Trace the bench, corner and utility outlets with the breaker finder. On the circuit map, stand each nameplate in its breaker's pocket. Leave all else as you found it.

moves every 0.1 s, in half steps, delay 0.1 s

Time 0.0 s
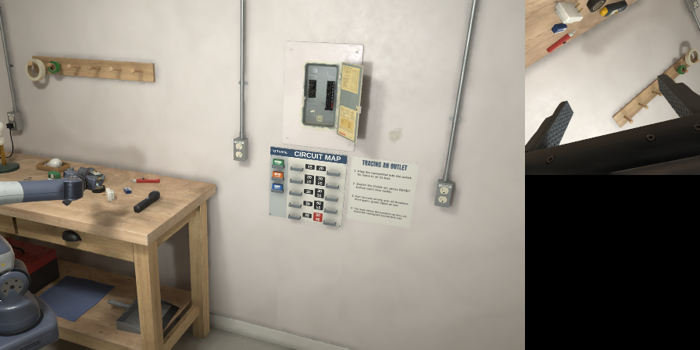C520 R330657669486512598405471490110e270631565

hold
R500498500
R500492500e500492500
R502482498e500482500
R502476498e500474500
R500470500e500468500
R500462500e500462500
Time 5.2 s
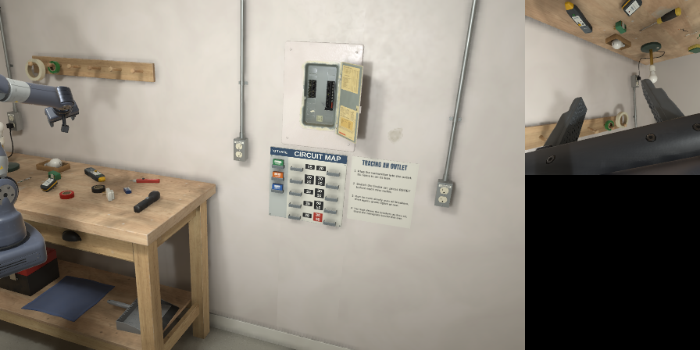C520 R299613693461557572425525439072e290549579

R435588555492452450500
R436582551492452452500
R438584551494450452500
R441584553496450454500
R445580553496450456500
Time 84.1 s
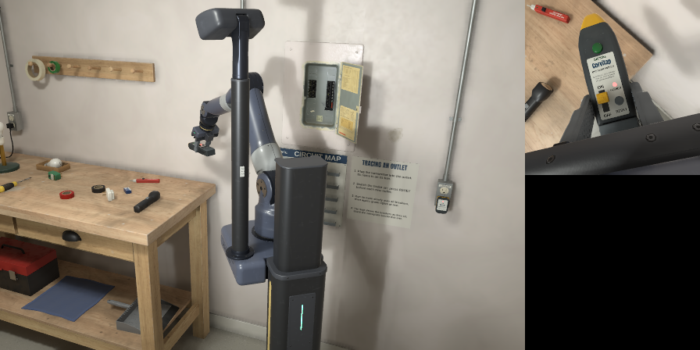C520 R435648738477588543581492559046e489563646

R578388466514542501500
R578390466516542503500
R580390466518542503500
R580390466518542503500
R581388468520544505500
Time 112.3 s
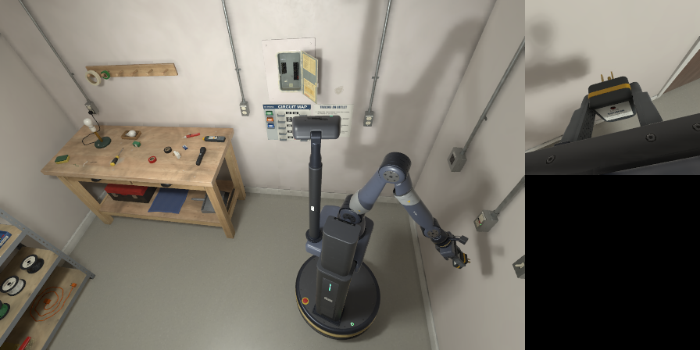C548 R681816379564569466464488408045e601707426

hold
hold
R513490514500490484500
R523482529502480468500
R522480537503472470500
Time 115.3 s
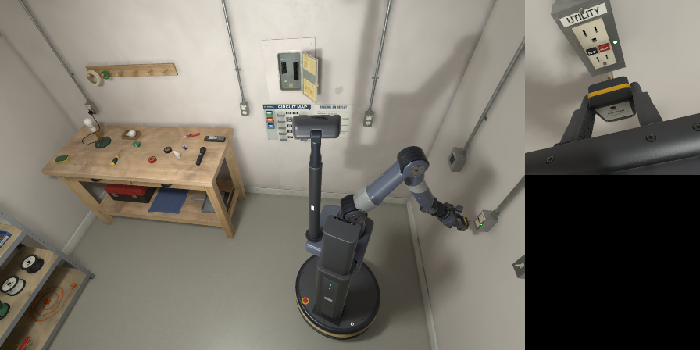C548 R711824429581556484481500402045e625716440

R510498499500500500500
hold
hold
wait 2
R504498498
R508498497
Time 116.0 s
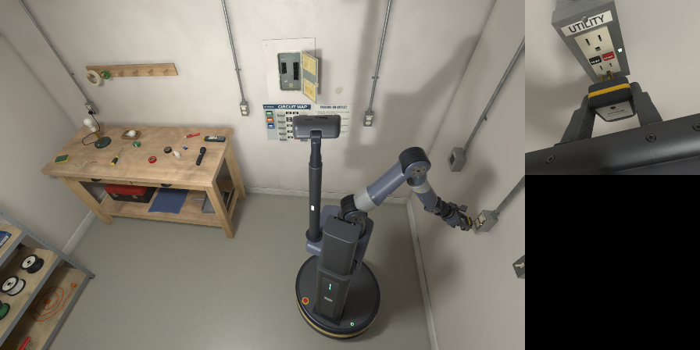C548 R713825429581557484481500402045e627717440

R515500496
R517500496
R512498497
hold
hold
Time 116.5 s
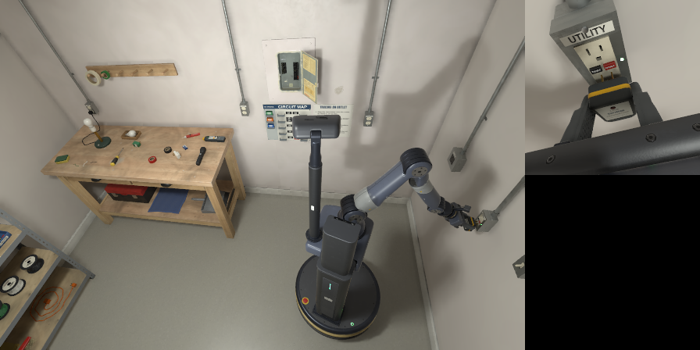C548 R717824428581557484480500402045e628718439

R516500498
R529500493
R537500492
R541500493
R541500493
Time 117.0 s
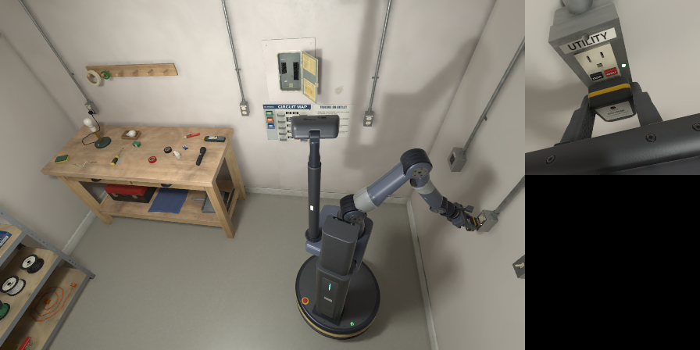C548 R719824428580558484481500402045e629719439

hold
hold
R516500498
R504500500498500496512
R502500500
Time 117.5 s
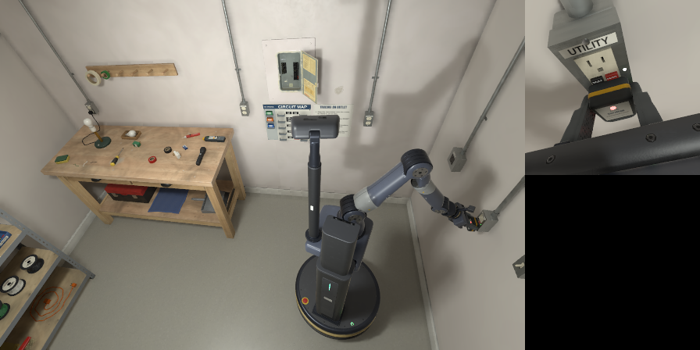C548 R720824427580558484481500402045e629719439

R502500500
hold
R492496501500500500500
R465478508
R437462523500498502483
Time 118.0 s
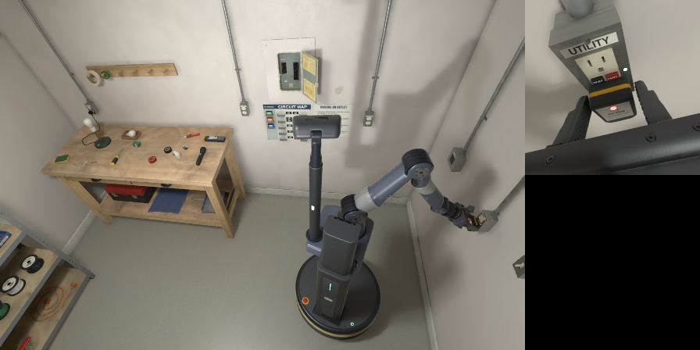C548 R719824428581557484481500402057e629719439

R427476562497486508500
R435506597494474513500
R446530621494466517500
R455546634494462519500
R458552636492460519500
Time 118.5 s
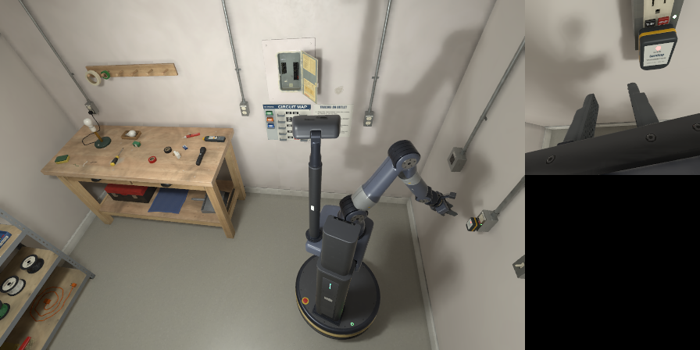C548 R702824450576565498501495400040e617712446

R458552638492458519500
R456550636492458519500
R455550634492458517500
R456544622494462515500
R465534599497470512500
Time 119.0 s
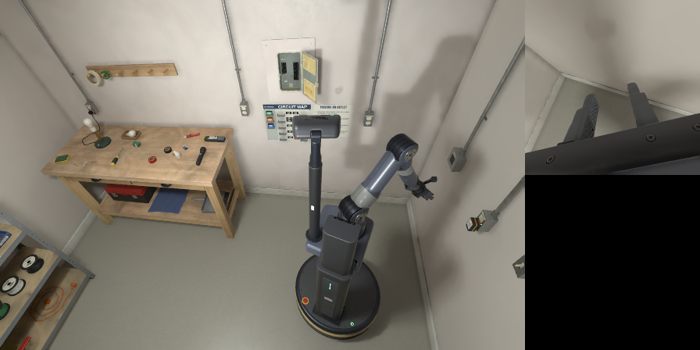C548 R690838486561577518539490408040e621716460

R479520558497482506500
R494506519
hold
hold
hold
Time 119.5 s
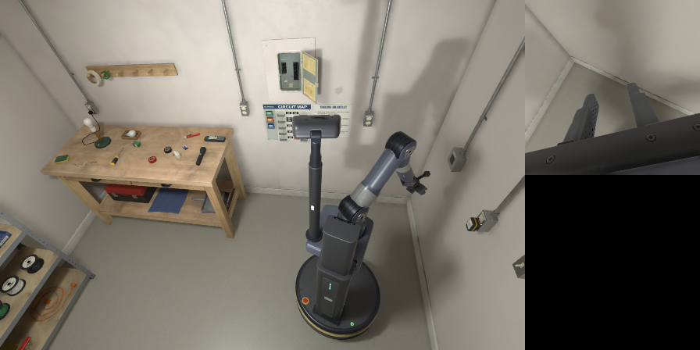C548 R687841496556580523549490413040e622718466

hold
R500498500
hold
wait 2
B501501502
B504504507
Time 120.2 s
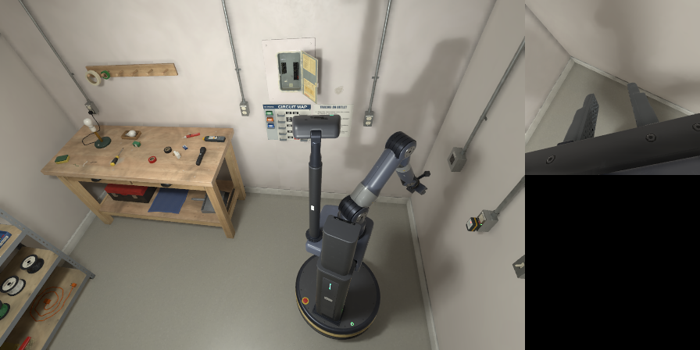C548 R687841496556580523549490413040e622718466

B509508515
B515513524
B519517532
B523522540
B527526547
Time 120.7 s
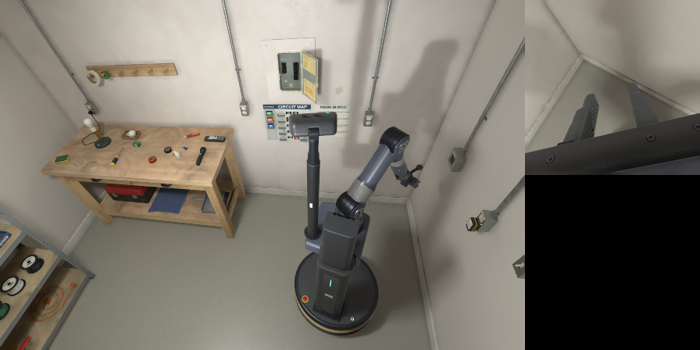C548 R680841512554580527555490417040e618718477

B530529554
B533532559
B536537566
B539540570
R498498500 B541541573
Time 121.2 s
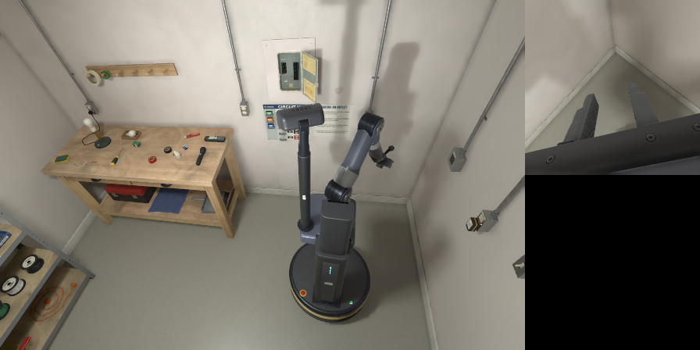C548 R652841556547580538571490431040e598718509

B542542577
B544545581
B545546581
B546547583
B544545580
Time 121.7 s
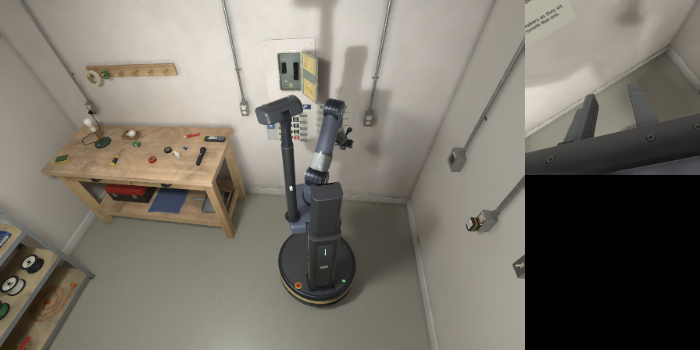C548 R599841606534580550589490455040e561718545

B544546582
B544545580
B541542575
B540540572
B537537568
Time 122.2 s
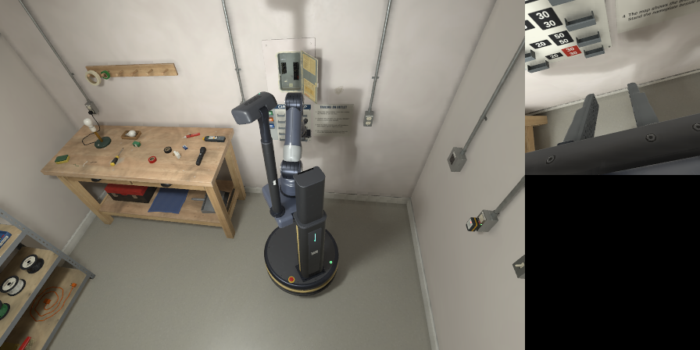C548 R531841638518580558598490483040e514718569

B536535564
B532531556
B529528551
B525524545
B520519536
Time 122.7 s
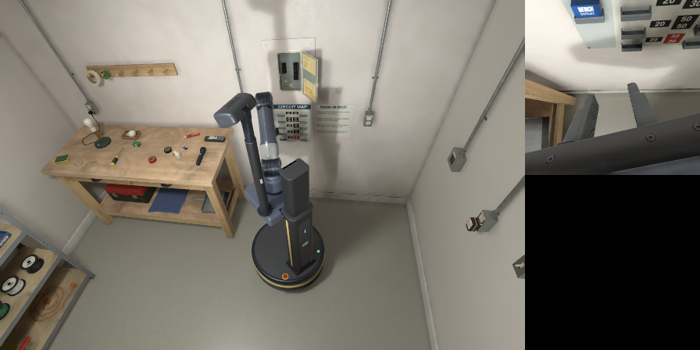C548 R475841648504580560599490507040e474718577

B516515529
B512511521
B508507513
hold
hold
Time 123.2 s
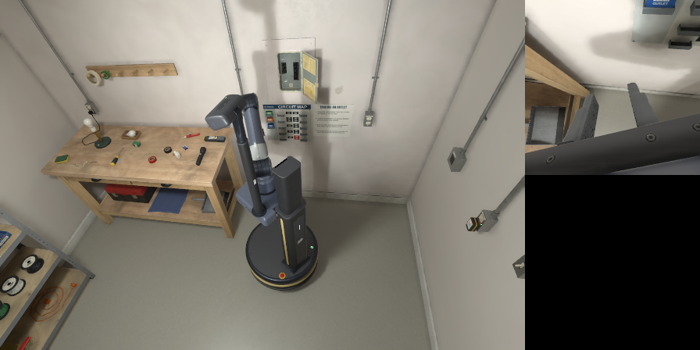C548 R450841649498580561598490516040e457718578

hold
hold
hold
R460496512496486500500
R419494523492470499500
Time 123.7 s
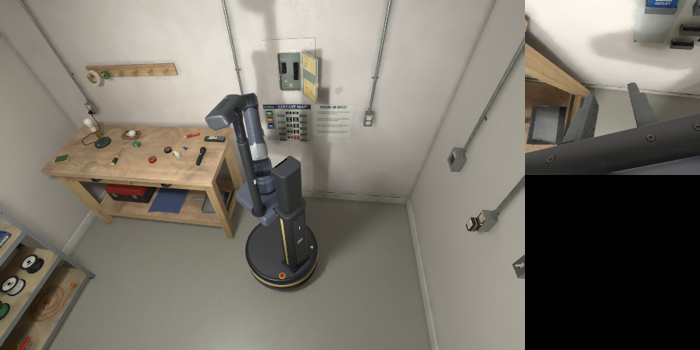C548 R450841649498580561598490516040e457718578

R390494532490460499500
R377492534490454501500
R369488533490452501500
R365484533490450501500
R370486530492452501500
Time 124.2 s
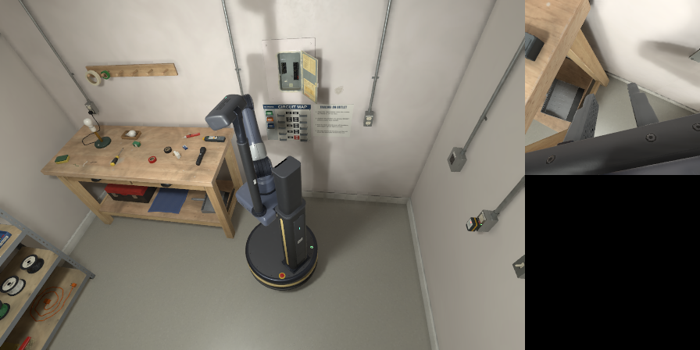C548 R422840657478584549585493552040e448722581

R370488530492450503500
R372490528494450503500
R372492528496450504500
R370500526496448504500
R376510524498450502500
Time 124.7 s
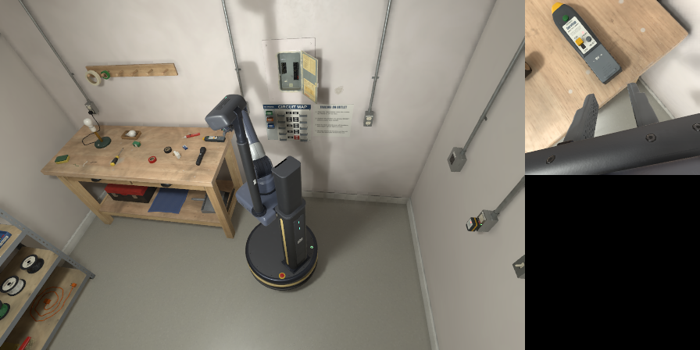C548 R386837665459587527553499585040e436733589

R391516520500456502500
R414518512502464502500
R453512507502478502500
R486504502
hold
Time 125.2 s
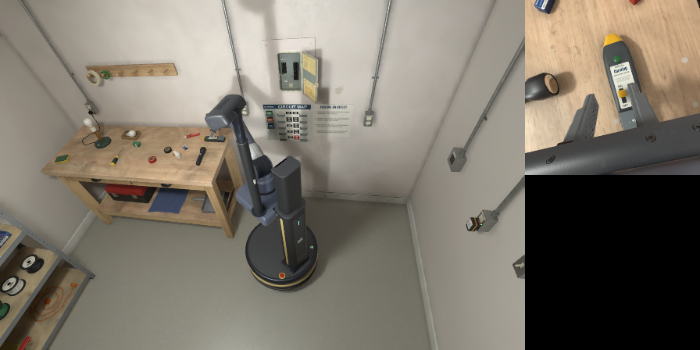C548 R361841670452587510519500598040e425752598

R502498498
hold
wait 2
R504498498
hold
R502498498
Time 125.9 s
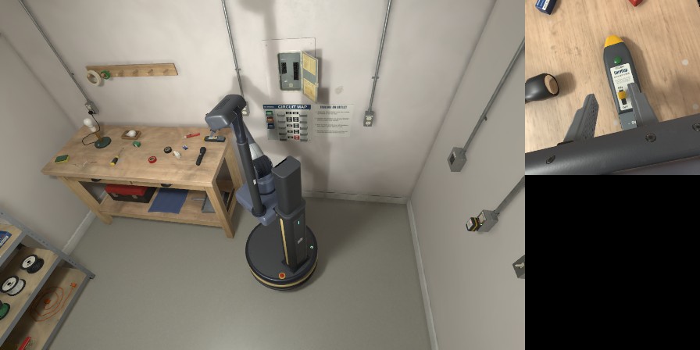C548 R361841670451587510519500598040e425752598

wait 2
R500526498
R498554498
R498552498
R500534498
R502516498
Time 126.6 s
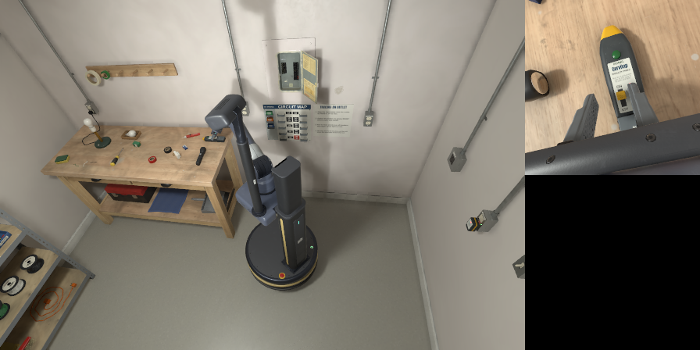C548 R360849670451587510519500598040e424756600

R502504498
R502486498
R504470500
R509482513
R513504526500500502530
